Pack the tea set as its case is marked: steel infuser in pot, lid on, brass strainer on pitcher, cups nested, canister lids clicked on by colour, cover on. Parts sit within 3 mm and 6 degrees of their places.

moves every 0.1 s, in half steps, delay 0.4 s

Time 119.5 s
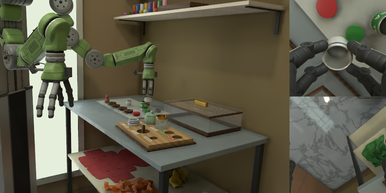C511 R431553469500600500515500599126t518426647i518574647m482574647r482426647e379516520 L506572638501600500512500599024t519519646i518479646m482480646r482520646e431523626

L469504401i501512497m501510497r501490497
L467504400i501513496m501512496r501488496
L468504403t499490497i501514495m501512496r501488496
L468508403t499493498i501510497m501508498r501492498
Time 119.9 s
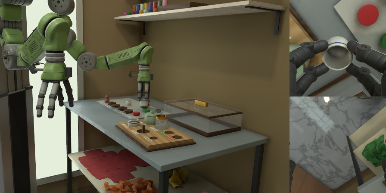C511 R431553469500600500515500599126t518426647i518574647m482574647r482426647e379516520 L500573616501600501512499599024t519519647i518479647m482480646r482520646e424526618

L469512408t499492497i501511496m501510497r501490497
L473516418t499491497i501512496m501511496r501489496
L480520441t499492498i501511497m501510497r501490497
L488520467t500491497i501513496m501511496r501489496
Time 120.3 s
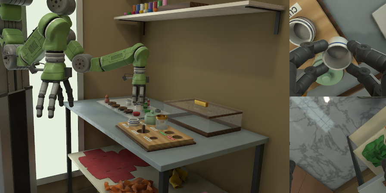C511 R431553469500600500515500599126t518426647i518574647m482574647r482426647e379516520 L495574597501600501512499599024t519519647i518479647m482480646r482520646e421527614

L496512488t500492497i501511496m501510497r501490497
L498504499t500493498i501510497m501509498r501492498
Li501510497m501509498r501492498
Li501510497m501509497r501492498
